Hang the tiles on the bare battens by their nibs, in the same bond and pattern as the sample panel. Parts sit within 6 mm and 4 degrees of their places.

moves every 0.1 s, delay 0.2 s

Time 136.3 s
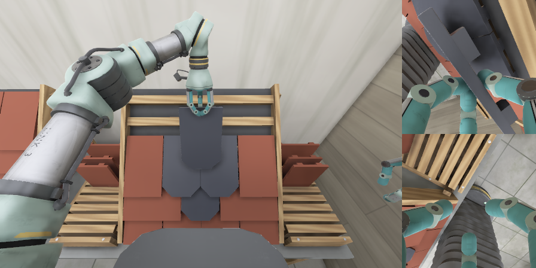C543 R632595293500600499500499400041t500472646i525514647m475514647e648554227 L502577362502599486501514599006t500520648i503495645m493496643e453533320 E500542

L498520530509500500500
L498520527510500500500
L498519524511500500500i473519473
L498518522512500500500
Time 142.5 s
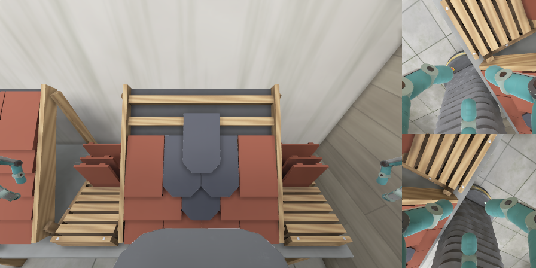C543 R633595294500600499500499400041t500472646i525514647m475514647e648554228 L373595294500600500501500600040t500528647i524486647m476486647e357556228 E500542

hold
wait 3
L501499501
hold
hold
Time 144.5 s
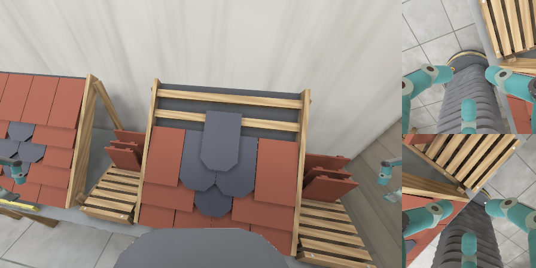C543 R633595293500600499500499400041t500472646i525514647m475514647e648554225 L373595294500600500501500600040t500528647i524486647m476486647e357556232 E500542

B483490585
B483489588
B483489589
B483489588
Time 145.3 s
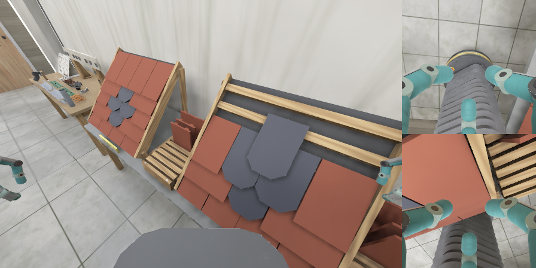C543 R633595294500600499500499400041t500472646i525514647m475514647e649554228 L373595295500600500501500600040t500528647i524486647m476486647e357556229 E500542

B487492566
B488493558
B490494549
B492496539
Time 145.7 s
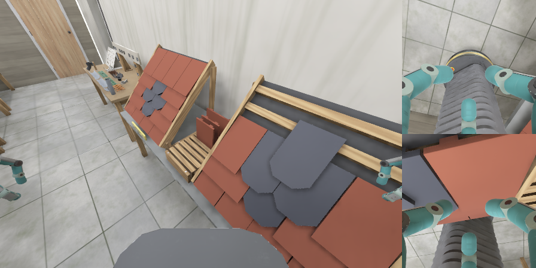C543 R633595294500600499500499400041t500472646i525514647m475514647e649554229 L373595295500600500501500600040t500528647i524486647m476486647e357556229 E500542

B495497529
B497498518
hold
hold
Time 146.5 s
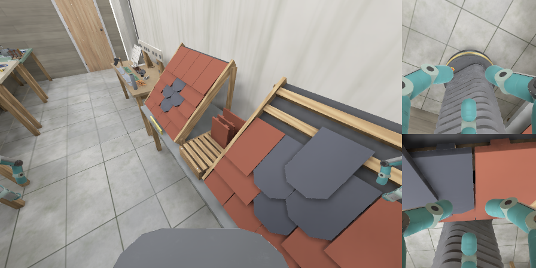C543 R633595294500600499500499400041t500472646i525514647m475514647e648554228 L373595295500600500501500600040t500528647i524486647m476486647e357556229 E500542

E481498
E452496
E416494
E384492
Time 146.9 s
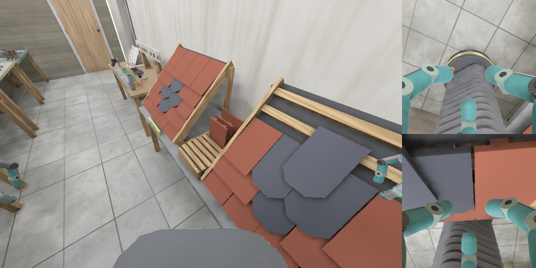C542 R631595298500600500503500400041t500472646i525514647m475514647e648554232 L371595290500600500497500600040t500528647i524486647m476486647e357556224 E498542

E362490
E355490
E364490
E387492
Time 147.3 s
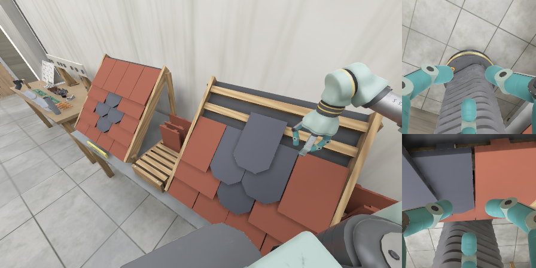C541 R587596346500600500546499411041t500472646i525514647m475514647e632555295 L356596227500600500454500589040t500528647i524486647m476486647e373557161 E473540

E422494
hold
hold
hold
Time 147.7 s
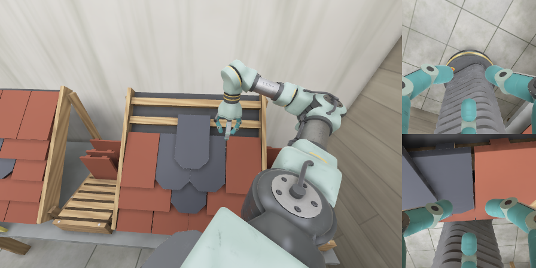C539 R527597371500600500580499440041t500472646i525514647m475514647e589556344 L371597162500600500420500560040t500528647i524486647m476486647e415558111 E447538

hold
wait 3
R505500499500501500500
R510500499500502500500
R519502499500504500500
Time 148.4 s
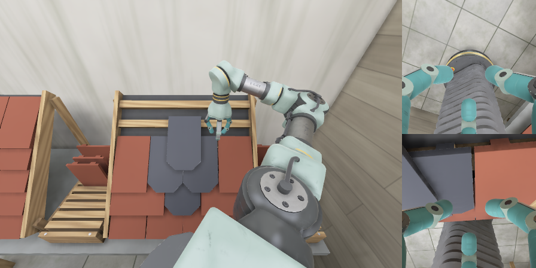C538 R521597371500600500583499444041t500472646i525514647m475514647e584556348 L374597157500600500418500557040t500528647i524486647m476486647e420558107 E444538

R529503499500507500500
R542505499500510500500
R553506500500513500500
R564507499500515500500e540503460
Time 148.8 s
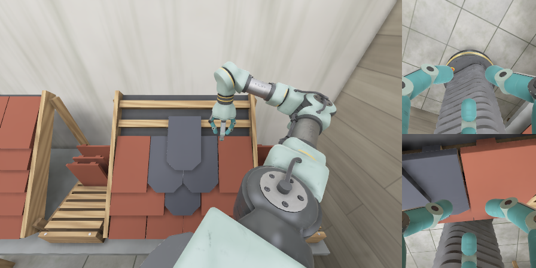C538 R528598371501600500579499439041t500472646i525514647m475514647e590556343 L374597157500600500418500557040t500528647i524486647m476486647e420558107 E444538

R570508499500516500500e540504456
R574509499500517500500e539505452
R575510499501518500500e535504452
R575510499500518500500e531503453
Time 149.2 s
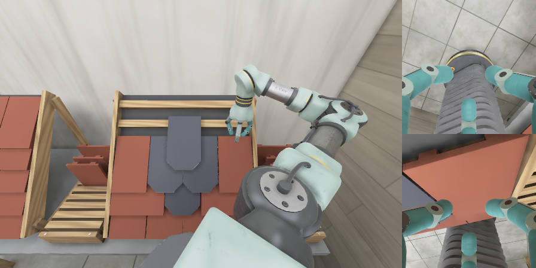C538 R548600372500600500568500426041t500472646i525514647m475514647e602557330 L374597157500600500418500557040t500528647i524486647m476486647e420558107 E444538

R574511501501518500500e527502457
R572513504500518500500e519504464
R569516509500518500500e514506472
R564521516500518500500e508508483
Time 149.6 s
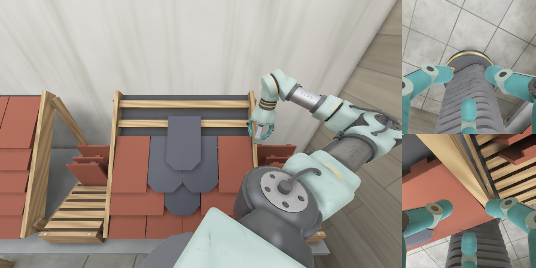C538 R571604372500600500552500415041t500472646i525514647m475514647e611558316 L374597157500600500418500557040t500528647i524486647m476486647e419558107 E444538

R559527523500518499500e502510495
R553532531500518499500e496513507
R548537537501518499500e491516517
R544540541501518499500e486518525
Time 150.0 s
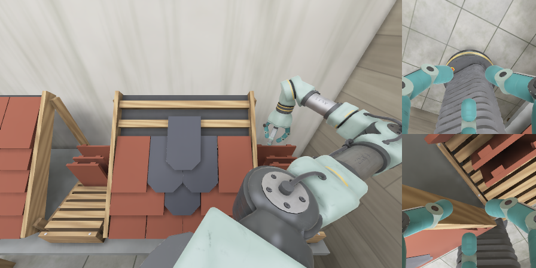C538 R590612378500600499535500406041t500472646i525514647m475514647e612561313 L374597157500600500418500557040t500528647i524486647m476486647e419558108 E444538

R541541543501518499500e481519532
R537541541501517499500e478519534
R533539537501516500500e476517535
R527535530501514500500e477514532
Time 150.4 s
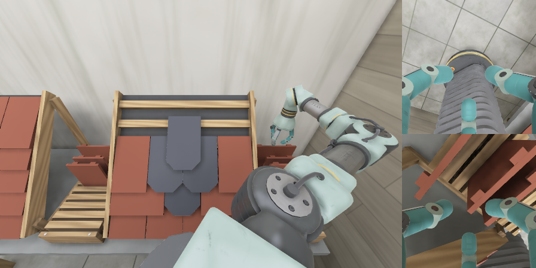C538 R603625391500600499516499401041t500472646i525514647m475514647e607567322 L374597157500600500418500557040t500528647i524486647m476486647e419558107 E444538

R521528524501512500500e478512528
R514520516501508499500
R509513509501505499500
R505507504501503499500
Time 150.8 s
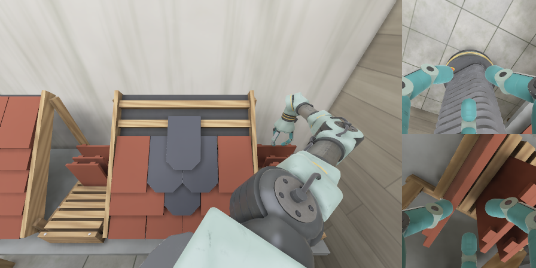C539 R610635400499600500502500400041t500472646i525514647m475514647e600570331 L374597157500600500418500557040t500528647i524486647m476486647e419558107 E444538

hold
hold
hold
hold
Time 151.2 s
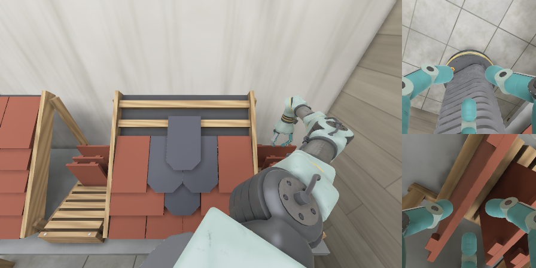C538 R611637401500600500500500400041t500472646i525514647m475514647e599571332 L374597157500600500418500557040t500528647i524486647m476486647e419558107 E444538

hold
hold
R500499499
hold
hold
R500499499
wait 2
R502500499t500504500i495498500m505497500
R503502499
R503506499t500504500i496498500
R502509499t500503499i496497498m505497498
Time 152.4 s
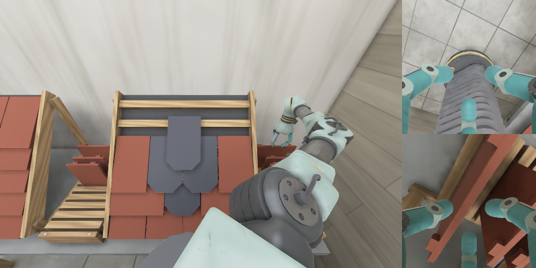C538 R611637401500600500500500400039t500473646i524514647m476514647e599572332 L374597157500600500418500557040t500528647i524486647m476486647e419558107 E444538

R501513498t500508497i490494495m511494495
R501516498t500501500i498498499m502498499
R501517498t500503499i495497498m504497498
R501517499t500497502i505503503m494503503
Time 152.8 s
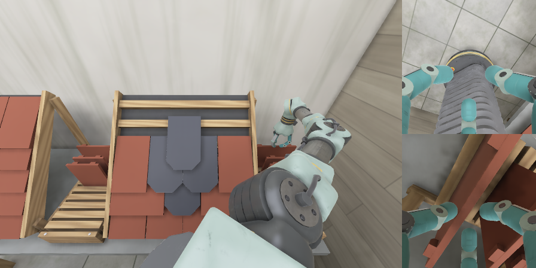C538 R612641401500600500500500400019t500480645i515509644m486508644e598573333 L374597157500600500418500557040t500528647i524486647m476486647e419558107 E444538

R501516499
R501514499m495503502
R500511499
R501507499
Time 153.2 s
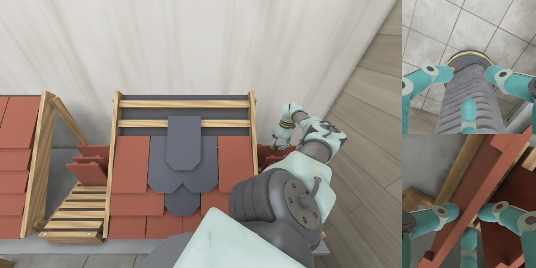C538 R612646401500600500500500400027t500478646i519511646m482510647e597576333 L374597157500600500418500557040t500528647i524486647m476486647e419558107 E444538

hold
R501501499
hold
hold
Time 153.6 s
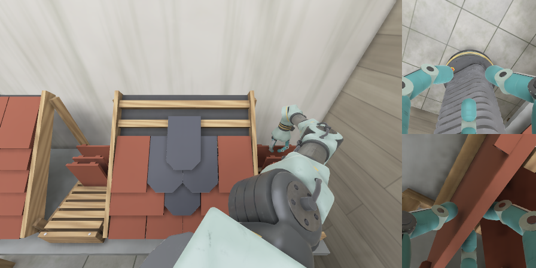C538 R612649401500600500500500400029t500478647i519511647m480511647e596577334 L374597157500600500418500557040t500528647i524486647m476486647e419558107 E444538

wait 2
Rt500504500i496498500m504498500
Rt500505500
Rt500505500i495497500m505498500
Rt500505500i495497500m505497500
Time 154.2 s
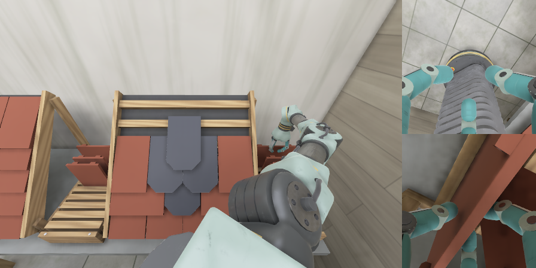C538 R612649401500600500500500400027t500478647i519511647m481511647e596577334 L374597157500600500418500557040t500528647i524486647m476486647e419558107 E444538

Rt500501500i495497500m505497500
Ri499499500m505497500
Rm506496499
Rt500500499m506496499
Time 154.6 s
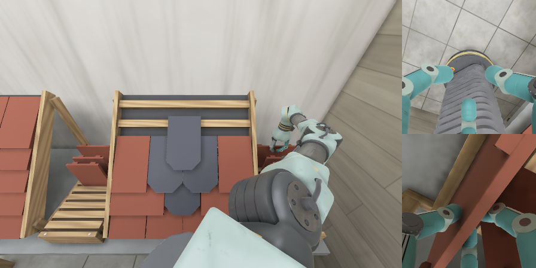C538 R612649401500600500500500400016t500482647i513508647m487508647e596577334 L374597157500600500418500557040t500528647i524486647m476486647e419558107 E444538

Rm506496499
Rm506496499
Ri498499499m503497498
Rt500512495i485492492m514491490
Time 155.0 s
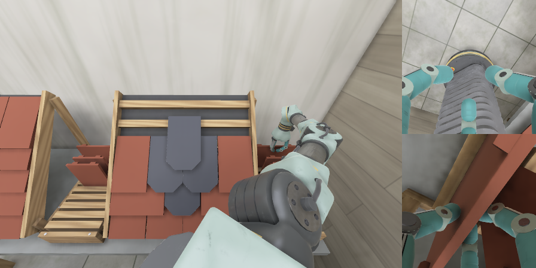C538 R612649401500600500500500400014t500481647i514508647m491506648e596577334 L374597157500600500418500557040t500528647i524486647m476486647e419558107 E444538

Rt500523488i474485481m525484478
Rt500529482i470482474m531480470
Ri474483477m529480472
R500495499i474483477
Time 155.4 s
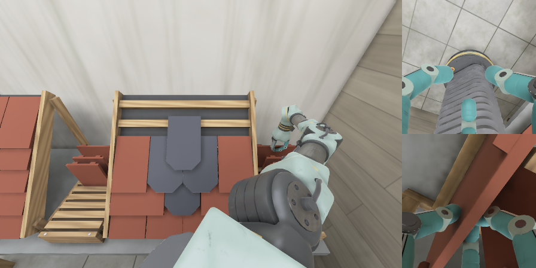C539 R612649401500600500500500400005t500483646i507505644m496505645e596577334 L374597157500600500418500557040t500528647i524486647m476486647e419558107 E444538

R500493498t500527484m528480473
R500491499
R500489499
R500488499
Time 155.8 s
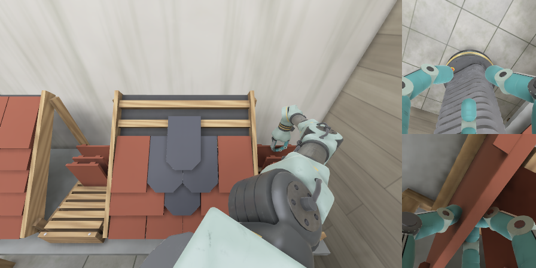C539 R612649401500600500500500400005t500483646i506505644m496505645e596577333 L374597157500600500418500557040t500528647i524486647m476486647e419558107 E444538

R499487499
R499487498
R499487498
R499488498
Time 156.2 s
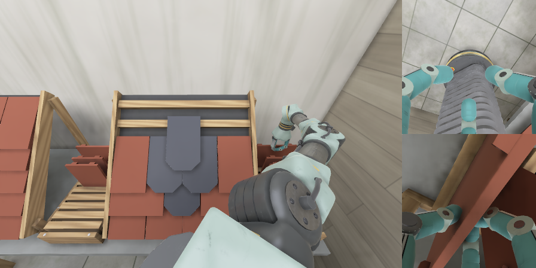C539 R612648400500600500500500400004t500483646i506505644m496505645e596576332 L373597157500600500418500557040t500528647i524486647m476486647e419558106 E444538

R500484498
R500485498
R500485498
R500485498
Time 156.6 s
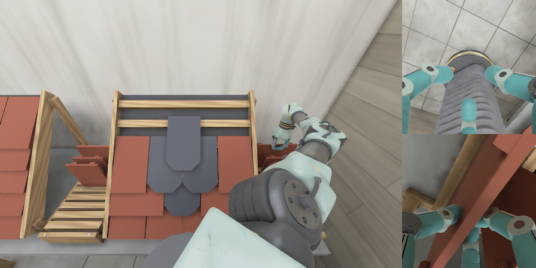C539 R612646400500600500500500400004t500483646i506505644m496505645e597575332 L374597157500600500418500557040t500528647i524486647m476486647e419558106 E444538

R499484498
R499480498
R499476498e502495500
R500472498e502494500
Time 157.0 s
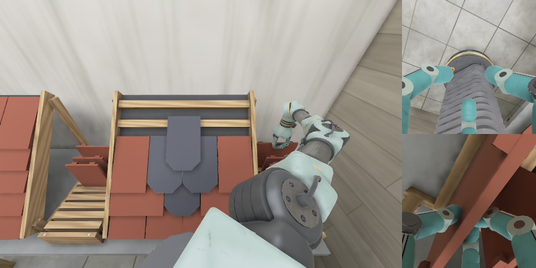C539 R612643400500600500500500400004t500483646i506505644m496505645e598573332 L374597157500600500418500557040t500528647i524486647m476486647e419558106 E444538

R500469498e502492501
R500465498t500527483i474483476m527479473e503486499
R500461498e503483501
R499455498e503481501
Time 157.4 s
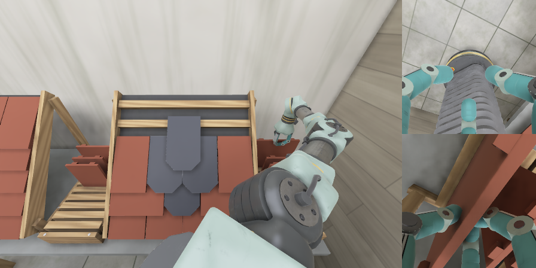C539 R612636400500600500499500400004t500483646i506505644m496505645e599571331 L373597157500600500418500557040t500528647i524486647m476486647e419558106 E444538

R499450497e503478501
R499445497e502475502
R500440497m529481471e501471502
R500435497e500469503
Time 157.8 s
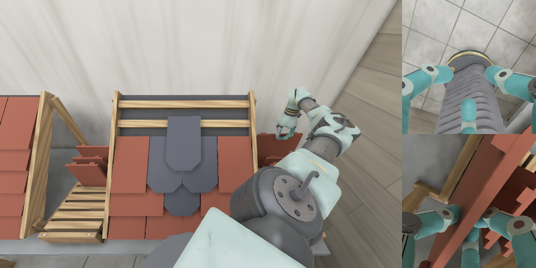C539 R612624400500600500500500400004t500483646i506505644m496505645e600565330 L373597157500600500418500557040t500528647i524486647m476486647e419558106 E444538

R499431496e498461503
R499427492500500500500e499463500 Le500499500
R499425487e500452497
R499426479499500500500
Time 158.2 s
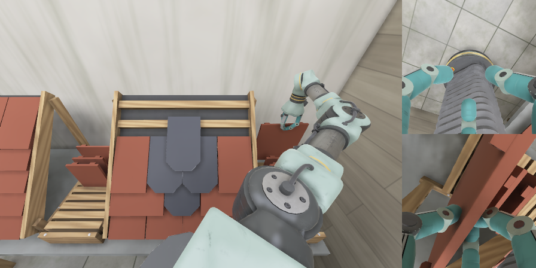C539 R612606400500600500500500400004t500483646i506505644m496505645e600556331 L373597157500600500418500557040t500528647i524486647m476486647e419558106 E444538

R500429472
R499431463499500500500
R499435456498500501500
R498441449
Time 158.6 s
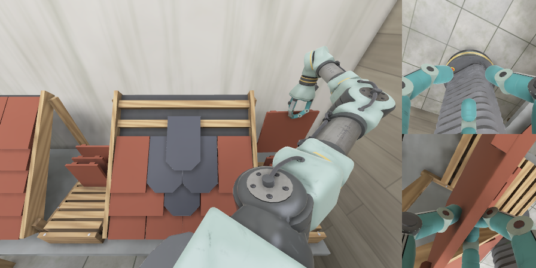C539 R612585393501600498500498400004t500483646i506505644m496505645e602541326 L374597157500600500418500557040t500528647i524486647m476486647e419558106 E444538

R495447446497500501500
R490452446497500500500
R483457449496500500500
R473461456496500500500
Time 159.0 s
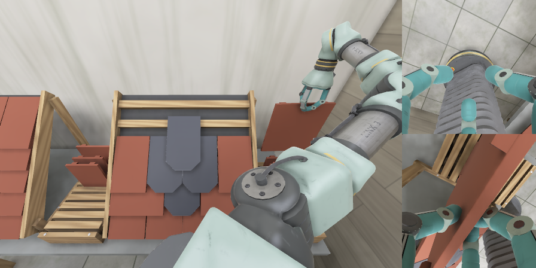C539 R611571381500600496500496400004t500483646i506505644m496505645e606533317 L374597157500600500418500557040t500528647i524486647m476486647e419558107 E444538

R464464463496500500500
R453469471496500500500
R445472478496500500500
R436478485496500501500e491486506
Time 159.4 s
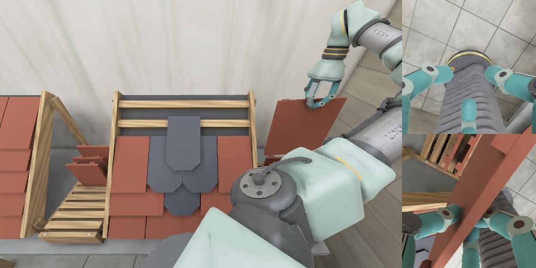C539 R603561368501600492500492400004t500483646i506505644m496505645e607524306 L374597157500600500418500557040t500528647i524486647m476486647e418558107 E444538

R431483490496500501500e488488514
R427489494496500501500e485490522
R426494497496500500500e482491527
R426499499496500500500e480493531
